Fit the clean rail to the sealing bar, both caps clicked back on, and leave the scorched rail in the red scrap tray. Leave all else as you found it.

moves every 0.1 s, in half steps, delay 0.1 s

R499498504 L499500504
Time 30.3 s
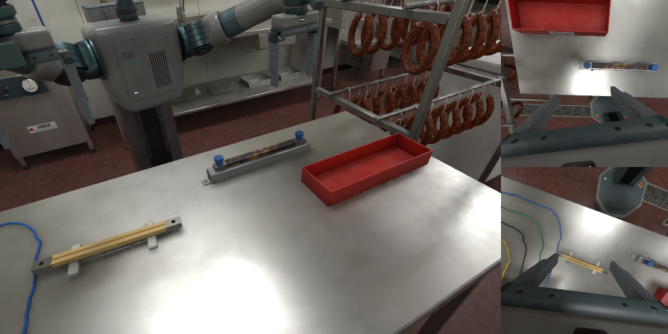C536 R401562363500600500579500561128e320510384 L526572453500600500421500439128e539520537

B504501500
B515503500
B528505499
R510504497 B536506499
B538507499
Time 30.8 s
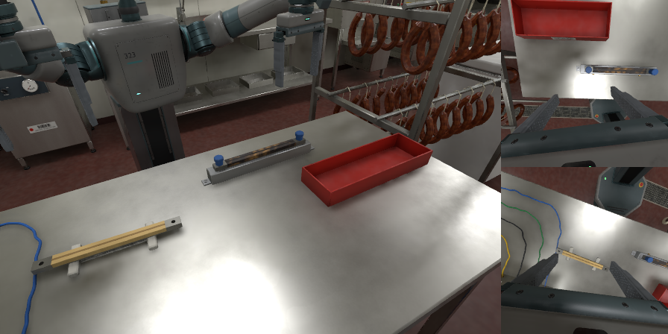C536 R408562357500600500579500561128e328510378 L533572446500600500421500439128e547520530

B534506500
B523504500
L492492509
hold
hold
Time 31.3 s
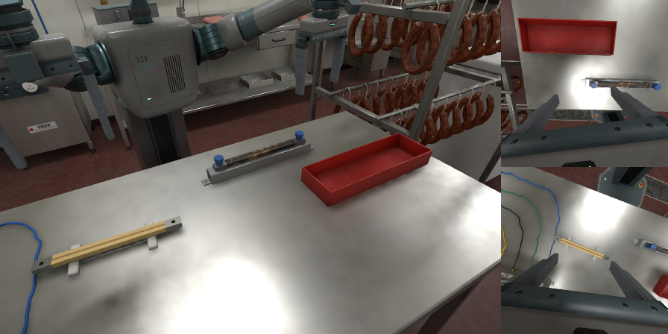C536 R416562350500600500579500561128e334510371 L541572439500600500421500439128e555519523

hold
hold
hold
hold
hold
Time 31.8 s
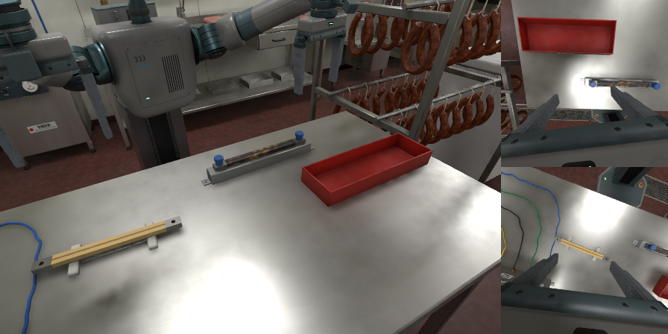C536 R416562350500600500579500561128e335510371 L541572439500600500421500439128e554520523

hold
hold
hold
hold
R502500506
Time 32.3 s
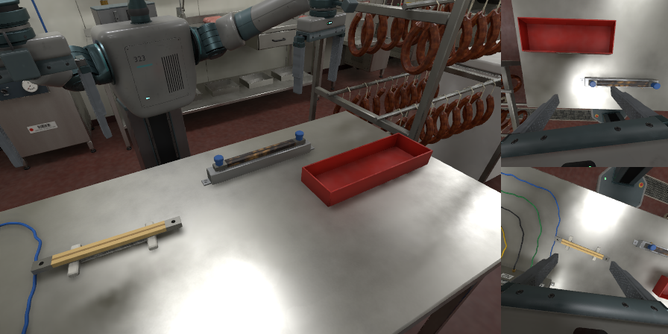C536 R416562350500600500579500561128e335510371 L541572439500600500421500439128e554520523

R508504512500504500500 L497504503500496500500
R521514525500510500500 L497510503500490500500
R542528545500522500500 L494522502500480500500
R563542566500532500460 L492532501500470500460
R576552581500540500460e563484495 L490540501500464500460
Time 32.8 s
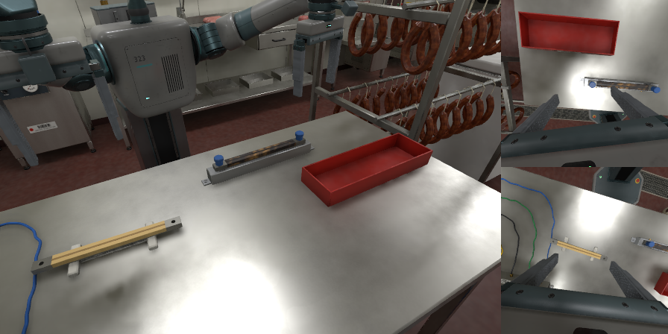C536 R422567356500600500586500552114e339509370 L540575439500600501427500431126e555520523

R582556587500542500460e573480498 L488544502498460501460
R584558591500544500460e582480499 L485544500498458501460
R586560592499544498500e590484501 L485546500498456501460
R586560592499544498500e597486503 L485546499500456500500
R585560590499544498500e603486507 L485546500500456500500
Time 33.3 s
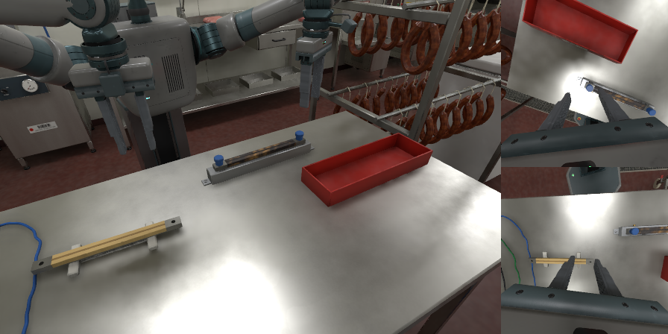C536 R440580374499600500598501521048e356504371 L537585438500600500452500412048e555523522

R585560590502546499500e608488510 L485546500500456500500
R587560590501546497500e614492514 L485546500498456501500
R588560592501546497500e617496519 L485546500498458501500
R585560590499544498500e619498525 L487546500498458501500
R580556588499542498500e617502530 L487544500500460500500
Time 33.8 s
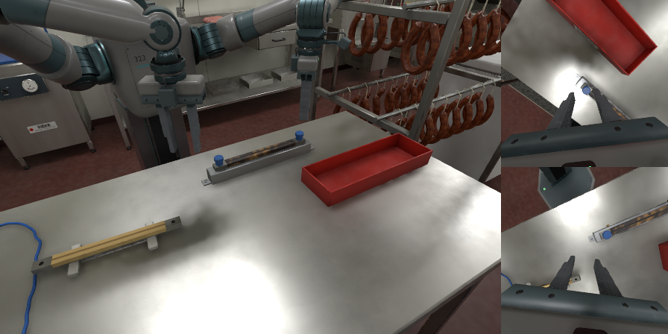C536 R457592391499600500600501491048e375501374 L534594438500600500480500402048e556524521

R574550579499538498500e606506531 L487538500500464500500
R558540563501530497500e586508525 L490530501500472500500
R542528545502522499500 L492520501498480501500
R524516528 L496510501
R511508515499506498500
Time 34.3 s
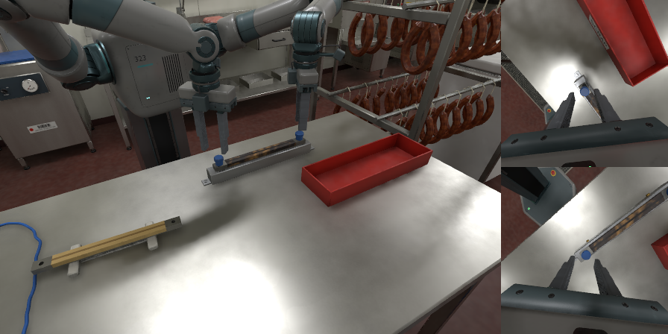C536 R471602406499600500594501466048e397500381 L532602437500600500504500400048e556526519

R504502507499502498500 L499500503500498500500
hold
R501498502
L501500504
hold
hold
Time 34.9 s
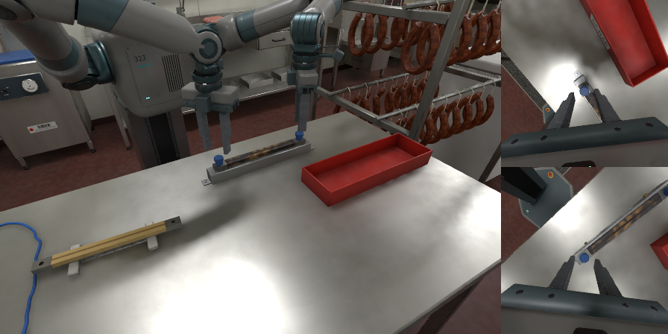C536 R472602406500600500594500466048e398500381 L532602437500600500505500400048e556526519

hold
R499498504
R500498506 L500498506
hold
hold
hold
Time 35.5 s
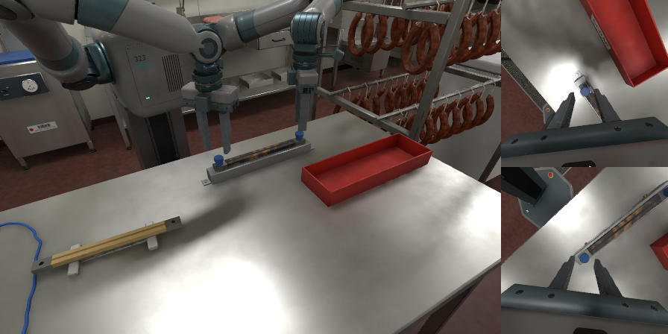C536 R472602406500600500594500466048e398500381 L532602438500600500505500400048e557526520

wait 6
R501508502 L501510502
R501520502 L498522501
R498536501 L498538501
R499546503 L498548501
R499546503 L501546502
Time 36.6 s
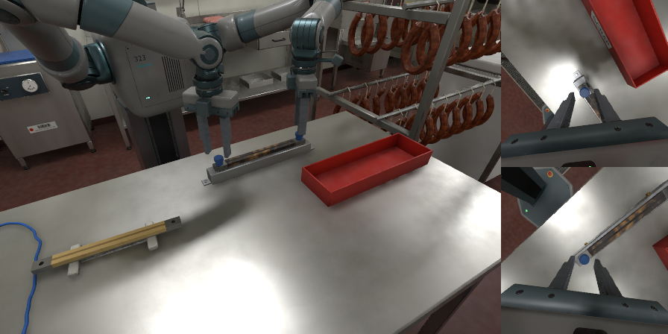C536 R472607406500600500594500466048e399503380 L532607437500600500505500400048e557529519

R501538504 L501536502e502516487
R499522503 L501522504
R499510503
hold
hold
